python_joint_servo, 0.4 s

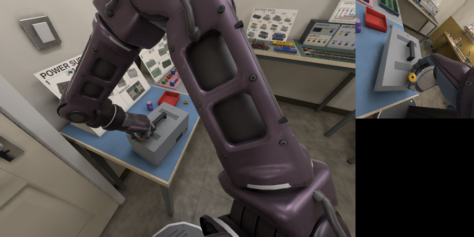R joints 137 0 -140 109 127 -78 165, 408 -79 130, 0 0 -100, -9 -100 0, 25, tips 12 20 105, 20 59 105, 5 58 105, -9 34 56, -18 33 50. Torso joints 601. Base. Head -31 46. Camera 120 -42 484, 60 -36 -72, -51 -86 0
arm.servo_j([2.392, 0.007, -2.446, 1.895, 2.211, -1.369, 2.875])
arm.gripper.move(0.025)
arm.move_thumb(0.012, 0.020, 0.105)
arm.move_index(0.020, 0.059, 0.105)
arm.move_middle(0.005, 0.058, 0.105)
arm.move_ring(-0.009, 0.034, 0.056)
arm.move_little(-0.018, 0.033, 0.050)
torso.move(0.601)
base.move(0.000, 0.000, 0.000)
head.move(-0.538, 0.798)

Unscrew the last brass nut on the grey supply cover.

arm.servo_j([2.394, 0.008, -2.442, 1.900, 2.200, -1.369, 2.863])
arm.gripper.move(0.018)
arm.move_thumb(0.012, 0.023, 0.105)
arm.move_index(0.020, 0.054, 0.105)
arm.move_middle(0.005, 0.053, 0.105)
arm.move_ring(-0.009, 0.033, 0.056)
